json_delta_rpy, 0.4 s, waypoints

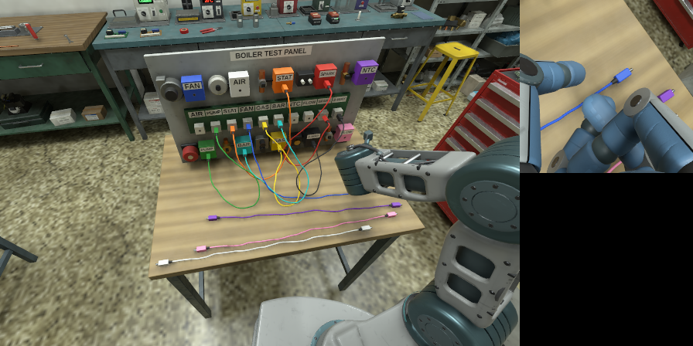R 545 -80 116, 54 -37 -76, -77 -59 -26, 6, tips 0 -39 157, -23 0 98, 0 -14 135, -2 0 151. Base. Head 9 50. Camera 16 175 697, 64 10 -76, 15 -99 0

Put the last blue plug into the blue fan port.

{"arm": {"position": {"x": 19.5, "y": -70.4, "z": -75.5}, "rotation": {"roll": -0.1, "pitch": 0.1, "yaw": -12.4}, "grip": 0.07, "index": {"index_x": -0.1, "index_y": 0.0, "index_z": -0.1}, "middle": {"middle_x": 0.0, "middle_y": 3.6, "middle_z": 4.7}, "ring": {"ring_x": 3.9, "ring_y": 0.0, "ring_z": -2.5}}}
